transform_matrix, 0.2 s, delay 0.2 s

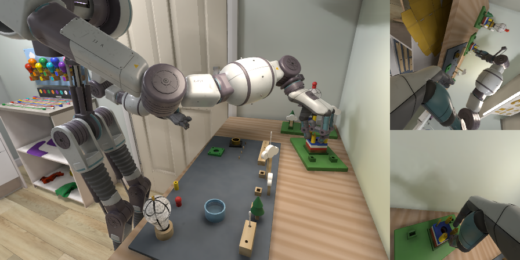R 851 29 84, 5 -4 -100, 72 -69 6, 12, tips 21 35 153, 23 81 155, 8 54 92. L 319 127 146, 30 -72 62, -69 29 66, 119, tips 21 14 152, 30 -130 154, 6 -130 154. Base. Camera 632 -689 415, -26 88 -40, 96 25 -7
right matrix: 0.692 0.720 0.053 0.851 0.722 -0.691 -0.037 0.029 0.010 0.064 -0.998 0.084; gripper: 0.012; thumb: 0.021 0.035 0.153; index: 0.023 0.081 0.155; middle: 0.008 0.054 0.092
left matrix: 0.659 -0.692 0.296 0.319 0.628 0.289 -0.723 0.127 0.415 0.662 0.625 0.146; gripper: 0.119; thumb: 0.021 0.014 0.152; index: 0.030 -0.130 0.154; middle: 0.006 -0.130 0.154
base: 0.000 0.000 0.000

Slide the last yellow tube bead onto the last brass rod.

right matrix: 0.692 0.720 0.053 0.843 0.722 -0.691 -0.037 0.024 0.010 0.064 -0.998 0.110; gripper: 0.011; index: 0.023 0.081 0.154; middle: 0.008 0.054 0.093
left thumb: 0.022 0.014 0.152
